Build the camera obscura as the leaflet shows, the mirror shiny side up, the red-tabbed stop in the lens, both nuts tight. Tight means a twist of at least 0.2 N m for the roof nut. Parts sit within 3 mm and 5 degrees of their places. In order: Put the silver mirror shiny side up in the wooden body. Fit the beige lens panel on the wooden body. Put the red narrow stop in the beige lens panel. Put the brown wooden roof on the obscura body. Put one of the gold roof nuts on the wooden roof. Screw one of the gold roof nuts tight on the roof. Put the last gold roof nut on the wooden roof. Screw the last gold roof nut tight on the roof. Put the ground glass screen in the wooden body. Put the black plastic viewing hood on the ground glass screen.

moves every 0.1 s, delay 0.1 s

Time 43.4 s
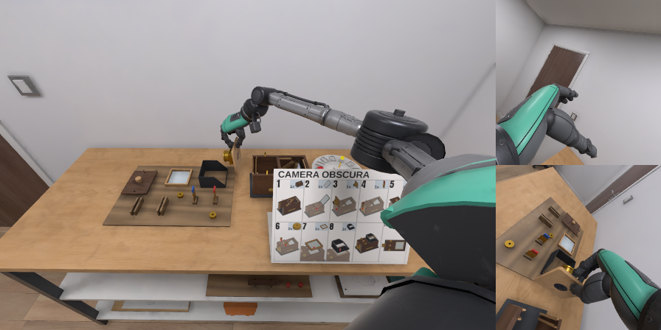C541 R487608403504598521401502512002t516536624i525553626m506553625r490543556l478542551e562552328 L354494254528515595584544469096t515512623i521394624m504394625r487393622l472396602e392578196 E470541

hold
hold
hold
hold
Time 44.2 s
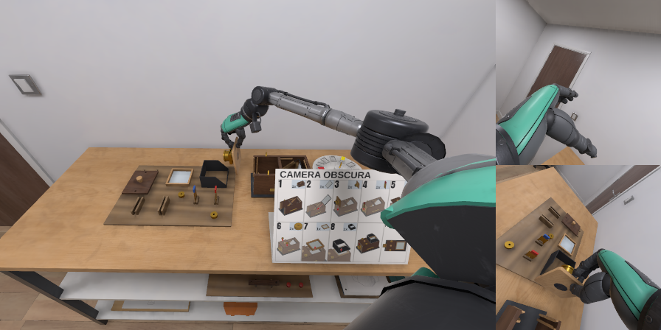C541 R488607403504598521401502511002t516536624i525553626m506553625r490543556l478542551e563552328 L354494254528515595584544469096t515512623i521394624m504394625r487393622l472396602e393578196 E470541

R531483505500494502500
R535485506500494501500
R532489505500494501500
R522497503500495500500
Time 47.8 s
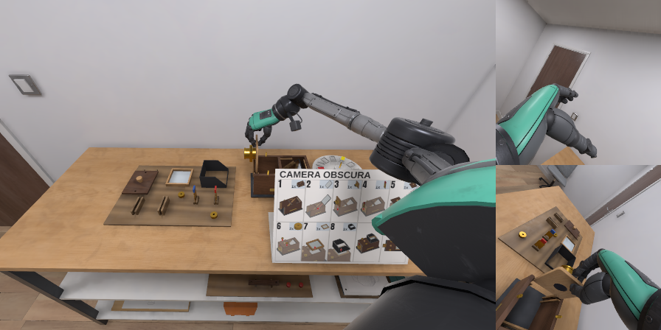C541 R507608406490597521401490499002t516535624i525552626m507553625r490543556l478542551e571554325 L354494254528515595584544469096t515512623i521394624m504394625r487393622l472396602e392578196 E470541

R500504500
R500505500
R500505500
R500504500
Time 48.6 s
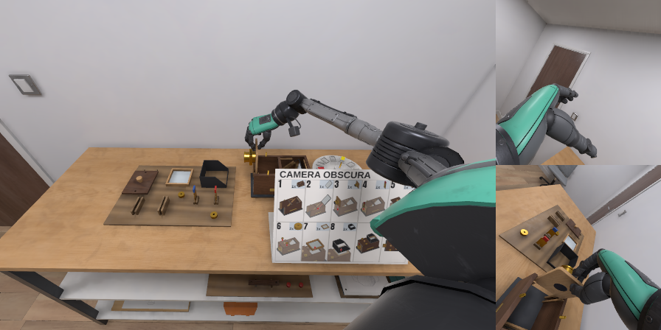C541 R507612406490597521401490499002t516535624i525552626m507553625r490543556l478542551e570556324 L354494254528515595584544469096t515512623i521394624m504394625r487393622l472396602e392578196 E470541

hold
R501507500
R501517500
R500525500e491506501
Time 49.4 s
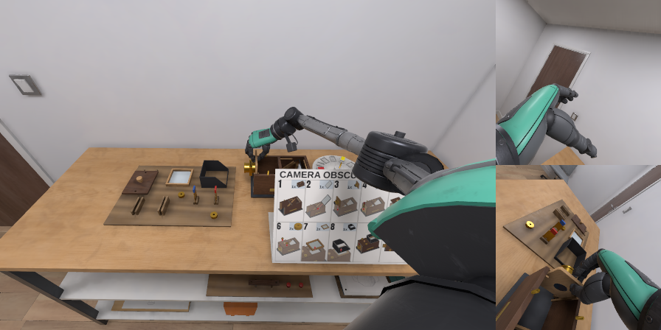C541 R507627407489597521401489499002t516535624i525552626m507553625r490543556l478542551e565561324 L354494254528515595584544469096t515512623i521394624m504394625r487393622l472396602e393578196 E470541

R500518499
R500509499
R500503500
hold
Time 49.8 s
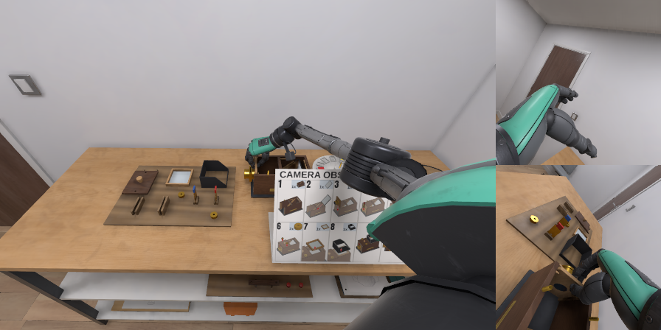C541 R507634407489597521401489499002t516535624i525552626m507553625r490543556l478542551e559564324 L354494254528515595584544469096t515512623i521394624m504394625r487393622l472396602e393578196 E470541

hold
hold
R501500500
R501502500
R500503499t503512496i498494498m498493496
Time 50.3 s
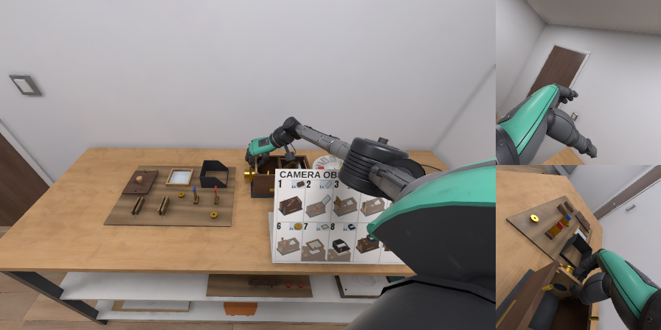C541 R507634407489597522401489499002t516535624i525552626m507553625r490543556l478542551e559564324 L354494254528515595584544469096t515512623i521394624m504394625r487393622l472396602e393578196 E470541

R500503499
R500503500
R500503500
R500499500
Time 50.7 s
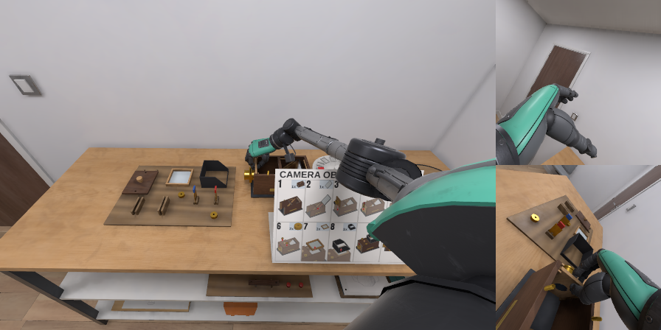C541 R507636407489597522401489499002t516535624i524553626m505553624r490543556l478542551e557565325 L354494254528515595584544469096t515512623i521394624m504394625r487393622l472396602e393578196 E470541

R501499500
hold
hold
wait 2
Rt501508498i499496499m500496498
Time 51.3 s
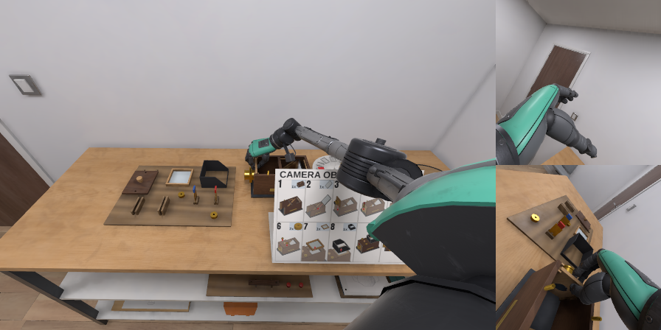C541 R507635407489597521401489499003t516535624i525553626m506553625r490543556l478542551e558565324 L354494254528515595584544469096t515512623i521394624m504394625r487393622l472396602e393578196 E470541

Rt500502500i500499500m500499500
Rt500499500i500501500m500501500
Rt500499500i500501500m500501500
Rt500498499i500502499m500502499
Rt500497500i500503500m500502500
Rt500495500i500508499m500506500r500499502l500499501
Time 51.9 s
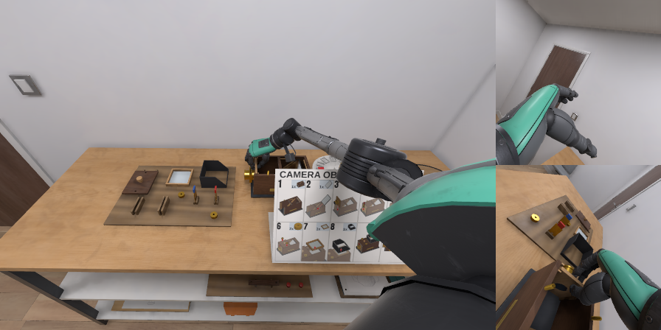C541 R507635407489597522401489499007t516533624i525555626m506555625r490543556l478542551e558565324 L354494254528515595584544469096t515512623i521394624m504394625r487393622l472396602e393578196 E470541

Rt500497501i499508500r500500504l501497503
Rt499500500m500505500r500499504l500499504
Ri499502500m501502500l501499503
Rr500497504l500501504
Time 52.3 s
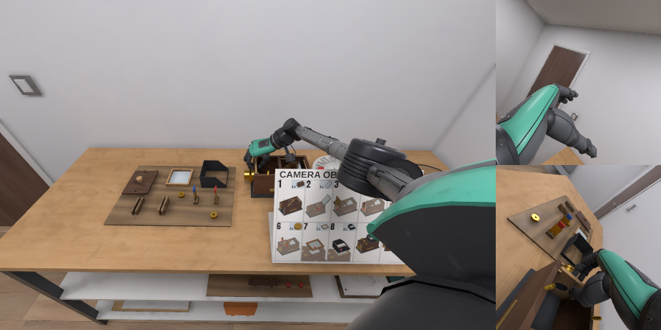C541 R507636407489597522401489499017t515530624i524563626m506561625r490542560l478540554e558565324 L354494254528515595584544469096t515512623i521394624m504394625r487393622l472396602e392578196 E470541

Rr500498504l501499505
Rm500501500r500499504
hold
Rr500500502
R500498500
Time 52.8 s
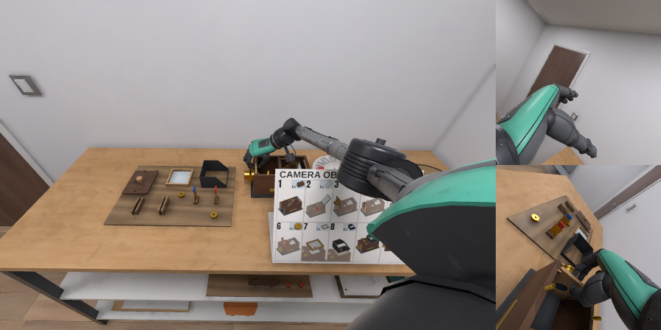C541 R507635407489597522401489499016t515531624i524563625m506562625r490540565l479539559e558565324 L354494254528515595584544469096t515512623i521394624m504394625r487393622l472396602e393578196 E470541

R500491499
R501483499
R502475499
R504467498
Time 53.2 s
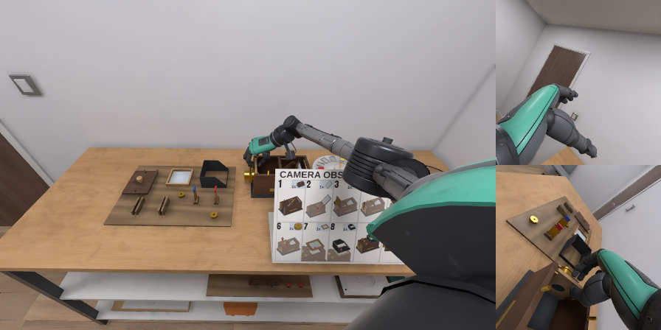C541 R507632407490597522401490499016t515531624i524563625m506563625r490540566l479539559e561564324 L354494254528515595584544469096t515512623i521394624m504394625r487393622l472396602e393578196 E470541

R511462496500500499500
R520461494
R530467492500500499500
R537474490500501499500
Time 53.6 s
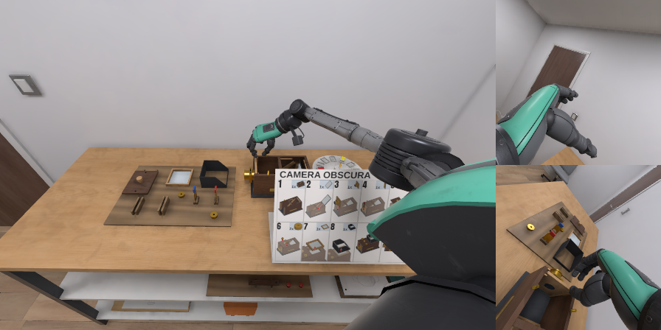C541 R512616405491597522400491499016t515531624i524563625m506563625r490540566l479539559e574558323 L354494254528515595584544469096t515512623i521394624m504394625r487393622l472396602e393578196 E470541

R537483490501501499500e533484487
R533490491501500499500
R524495494
R515499496499500499500
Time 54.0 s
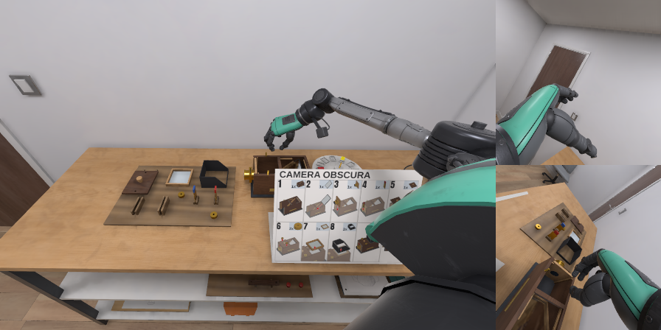C541 R527608401493597524400492500016t515531624i524563625m506563625r490540566l479539559e588551317 L354494254528515595584544469096t515512623i521394624m504394625r487393622l472396602e392578196 E470541

R506500498
R502500500
hold
R500499500
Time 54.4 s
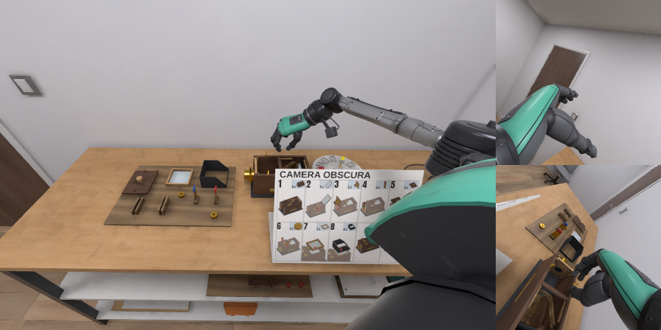C541 R532608400494597523400493500016t515531624i524563625m506563625r490540566l479539559e590550316 L354494254528515595584544469096t515512623i521394624m504394625r487393622l472396602e393578196 E470541

hold
Rt500494502i500509502m499495496
Rt500479503i498524503m499483482
Rt500466501i497535501m499481465
Rt500465497i493532496m499488461
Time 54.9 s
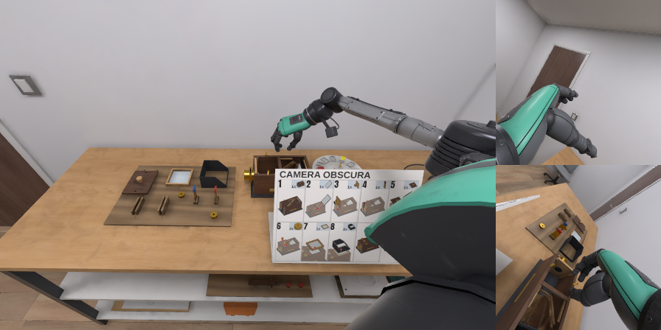C541 R531608400494597523400493500025t515524626i523573628m507556619r490540566l479539559e590550316 L354494254528515595584544469096t515512623i521394624m504394625r487393622l472396602e392578196 E470541

Rt500475496i494521496m500497470
Ri495510497m501500485
Rm501500493
hold
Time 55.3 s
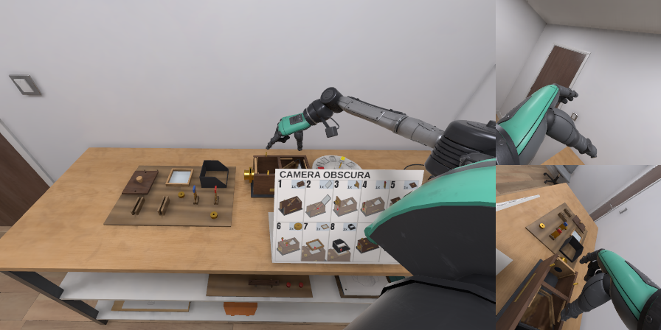C541 R531608400494597523400493500070t515489623i517605624m505544577r490540566l479539559e590550316 L354494254528515595584544469096t515512623i521394624m504394625r487393622l472396602e392578196 E470541

B500501500
B503507500
B506516500
B510525500
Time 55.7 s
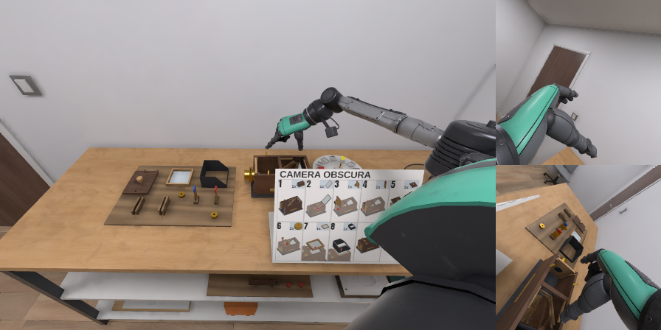C541 R531608400493597523400493500072t515488623i516606624m506543574r490540566l479539559e589550316 L354494254528515595584544469096t515512623i521394624m504394625r487393622l472396602e391578196 E470541

B513534500
B517543500
B519550500
B521555499
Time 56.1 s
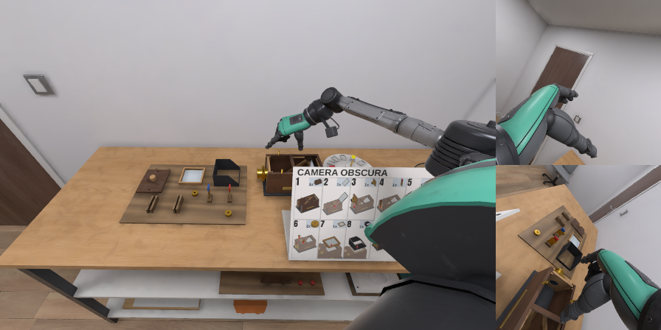C541 R531608400493597523400493500072t515488623i516606624m506543574r490540566l479539559e589550316 L354494254528515595584544469096t515512623i521394624m504394625r487393622l472396602e392578196 E470541

B523559499
B524562500
B524563500
B524561500
